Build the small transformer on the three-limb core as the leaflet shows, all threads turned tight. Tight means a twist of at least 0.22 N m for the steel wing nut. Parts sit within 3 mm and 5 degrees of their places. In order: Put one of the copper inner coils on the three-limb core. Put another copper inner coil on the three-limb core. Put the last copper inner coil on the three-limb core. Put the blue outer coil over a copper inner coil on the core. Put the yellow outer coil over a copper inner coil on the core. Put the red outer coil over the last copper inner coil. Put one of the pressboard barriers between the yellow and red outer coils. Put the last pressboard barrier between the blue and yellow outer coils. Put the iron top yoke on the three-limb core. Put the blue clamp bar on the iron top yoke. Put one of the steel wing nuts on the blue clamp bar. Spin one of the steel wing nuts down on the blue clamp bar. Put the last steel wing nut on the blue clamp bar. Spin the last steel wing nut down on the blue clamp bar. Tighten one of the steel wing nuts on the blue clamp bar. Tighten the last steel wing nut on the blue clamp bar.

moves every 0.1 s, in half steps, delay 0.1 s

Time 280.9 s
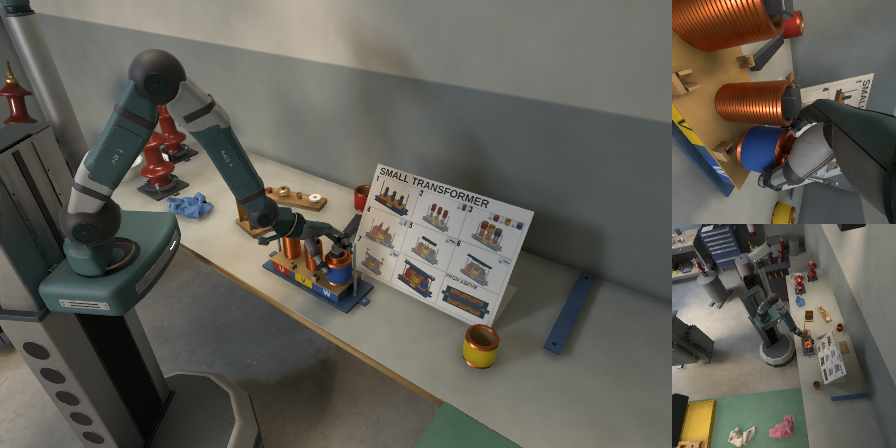C535 R494681464551577463559499581078t515500624i521593626m504593626e417557450

hold
Rt500501500
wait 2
R500480500
R503456500
R513428496500502500500
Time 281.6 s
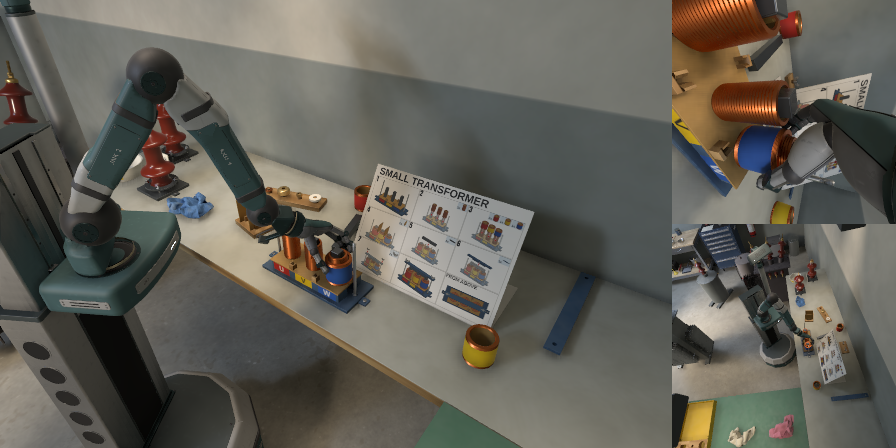C535 R494677465551577463559499581080t515499624i521594625m504594625e413555449

R529414490500504500500
R553414480501508501500
R573426470501510501500t500498500i500502500m500503500
R589446460499512501500
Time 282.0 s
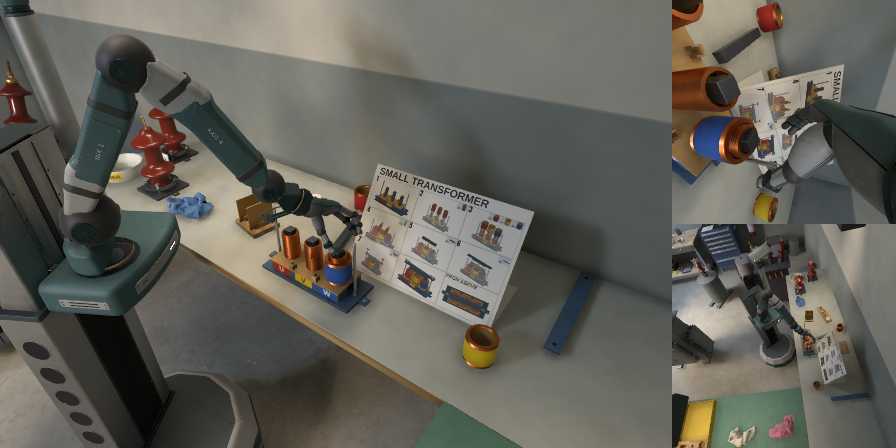C535 R501662462550578462562499578080t515499624i521594625m504594625e406550446

R596466454500512500500t500498500i500502500
R601492450500512500500
R601510447500512500500
R598524444500512500500
